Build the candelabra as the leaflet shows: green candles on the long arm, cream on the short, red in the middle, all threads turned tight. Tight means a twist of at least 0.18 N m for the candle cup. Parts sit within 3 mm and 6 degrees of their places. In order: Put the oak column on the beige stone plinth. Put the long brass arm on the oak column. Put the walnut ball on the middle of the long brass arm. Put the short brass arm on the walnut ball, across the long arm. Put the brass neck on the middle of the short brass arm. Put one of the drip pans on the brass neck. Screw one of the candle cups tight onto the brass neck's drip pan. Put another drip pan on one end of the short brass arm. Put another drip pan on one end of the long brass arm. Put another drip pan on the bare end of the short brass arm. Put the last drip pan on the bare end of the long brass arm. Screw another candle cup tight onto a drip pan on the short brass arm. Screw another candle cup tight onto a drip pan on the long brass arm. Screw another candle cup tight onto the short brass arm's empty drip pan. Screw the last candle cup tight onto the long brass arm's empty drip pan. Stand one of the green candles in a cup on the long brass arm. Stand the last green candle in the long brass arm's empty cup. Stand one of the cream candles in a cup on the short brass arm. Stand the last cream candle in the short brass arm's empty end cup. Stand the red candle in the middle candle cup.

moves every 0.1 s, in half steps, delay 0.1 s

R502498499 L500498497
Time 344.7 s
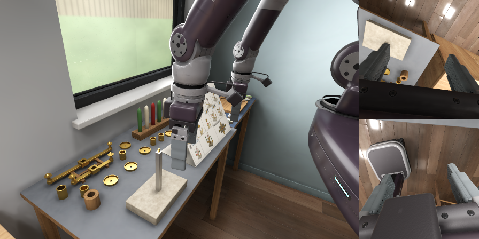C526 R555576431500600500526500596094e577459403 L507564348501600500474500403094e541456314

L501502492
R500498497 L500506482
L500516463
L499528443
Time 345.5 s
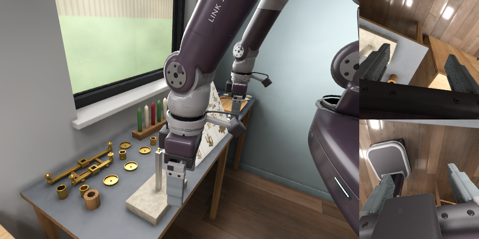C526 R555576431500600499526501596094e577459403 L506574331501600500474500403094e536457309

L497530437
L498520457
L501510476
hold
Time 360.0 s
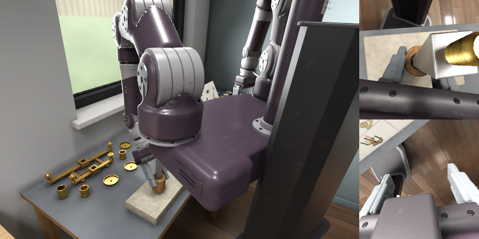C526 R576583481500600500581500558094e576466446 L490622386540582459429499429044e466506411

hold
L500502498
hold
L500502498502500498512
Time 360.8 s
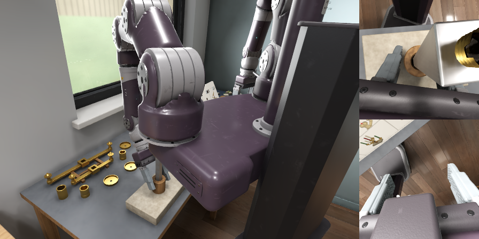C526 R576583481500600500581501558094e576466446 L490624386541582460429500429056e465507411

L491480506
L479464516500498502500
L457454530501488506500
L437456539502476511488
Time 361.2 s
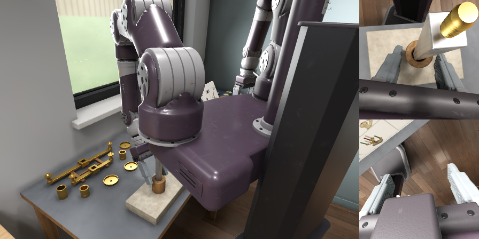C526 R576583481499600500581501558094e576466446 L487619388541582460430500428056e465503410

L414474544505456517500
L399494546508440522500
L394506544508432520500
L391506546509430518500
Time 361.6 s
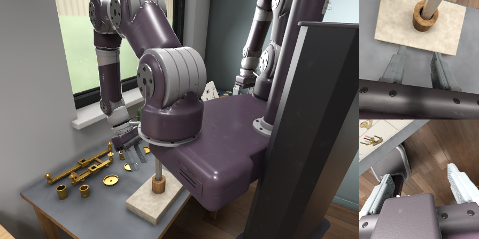C526 R576583481499600500581501558094e576466446 L469615398541589478459496409044e455495402

L393506546508428514500
L393506546509426508500
L393506546510426502500
L391504548511428498500
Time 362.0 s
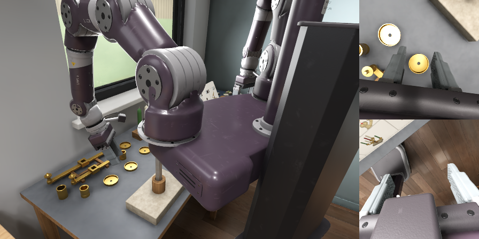C526 R576583481499600500581501558094e576466446 L447616409539592504511500401044e443497393

L391504548511428494500
L393502548512428490500
L393502546513428484500
L397504545514432480500
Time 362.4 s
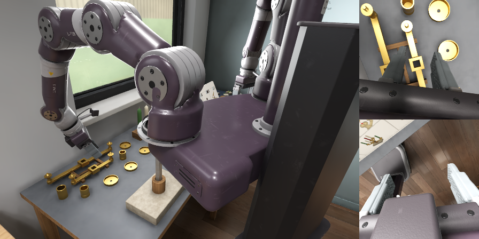C526 R576583481499600500581501558094e576466446 L424617419536589530559503419044e433504385

L420520535511448484500
L447534522508466489500
L475526512505482495500
hold
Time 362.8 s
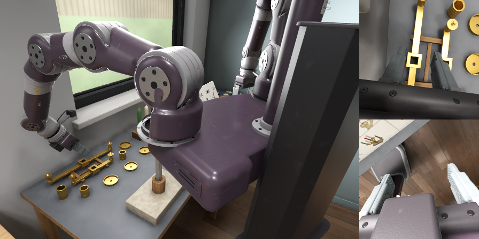C526 R576583481500600500581500558094e576466446 L409622425533582546582499443044e427518380

L502500500
L502500498502500500500
hold
hold
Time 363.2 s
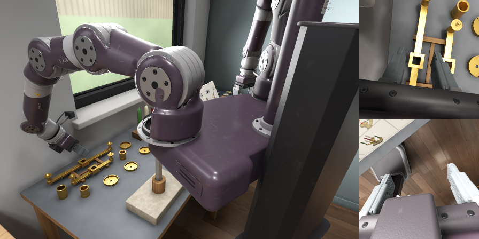C526 R576583481500600500581500558094e576466446 L409622426532582548583500444044e427520380

L502498500
hold
L504496501
hold
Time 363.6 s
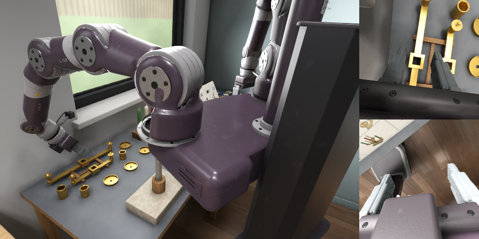C526 R576583481500600500581500558094e576466446 L409622426532582548583500444044e427520380

L504498501
hold
hold
L500498498
L500508498
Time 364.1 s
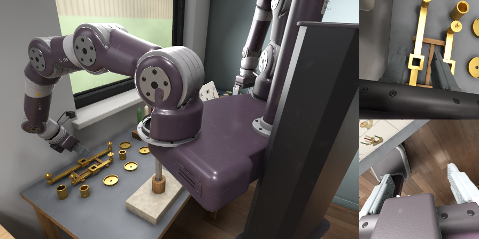C526 R576583481500600500581500558094e576466446 L409622426532582548583500444044e427520380

L502524500
L502538500
L502546498
L500542498
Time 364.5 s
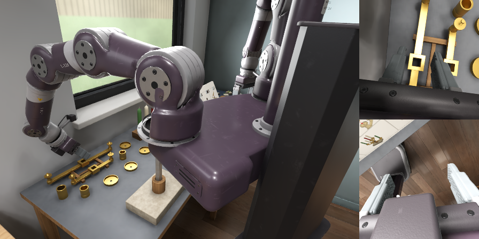C526 R576583481500600500581500558094e576466446 L409627426533582548583500444044e427525380

L500532498
L500518498
L500508498
L500500500500498500460
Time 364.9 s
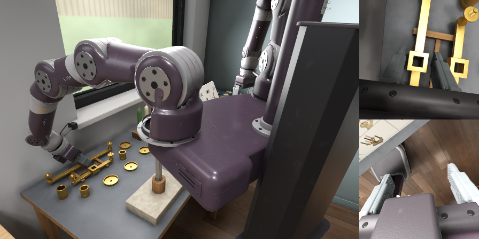C526 R576583481500600500581500558094e576466446 L409635426533582548583500444044e428532380

L502500500500500500460
L502498500500500500465
hold
L502484498500502502500
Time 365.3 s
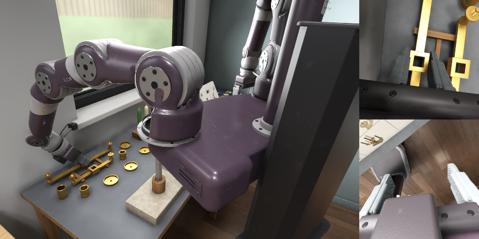C526 R576583481500600500581500558094e576466446 L409635426533582548583500444032e428533380

L503456496499504504500
L509426494499516514500
L523404486498540530500
L536398481498558540500
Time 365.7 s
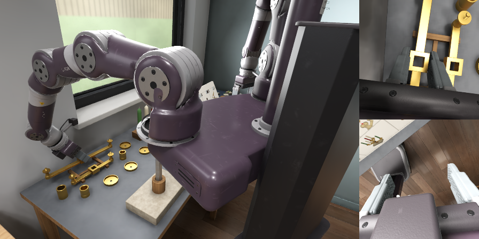C526 R576583481500600500581500558094e576466446 L410628426531583546580503440032e428523381

L541398477496568542500
L541400477492572539500
L539400477491574537500
L543404476489576535500
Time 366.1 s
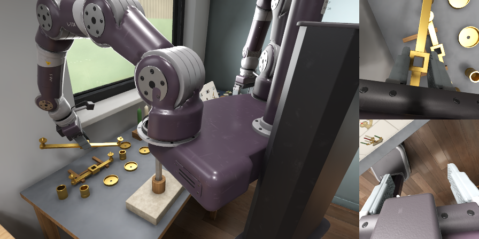C526 R576583481500600500581500558094e576466446 L417608421521593530541519411032e436495384

L548412473486576530500
L554422472482578527500
L559434469481578523500
L566446466478578518500
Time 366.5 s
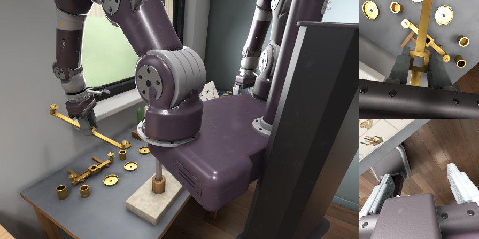C526 R576583481500600500581500558094e576466446 L427590416510599511482513402032e450475385

L575458462477578516500
L581470459473578513500
L588482456472578509500
L592488455469576504500
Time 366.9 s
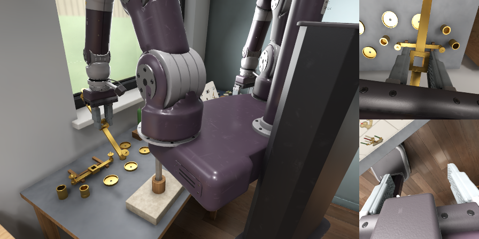C526 R576583481500600500581500558094e576466446 L442582408498600492431492428032e465464386

L597492454467576500500
L597494454464574495500
L597496452463574493500
L597496452459572490500
